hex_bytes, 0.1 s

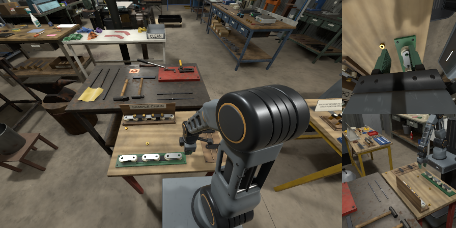R 89 630 311, -1 100 0, 5 0 -100, 44. Base. Camera 724, 0 75 66, 100 0 0

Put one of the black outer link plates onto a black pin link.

93A7B880480080080086F800800800
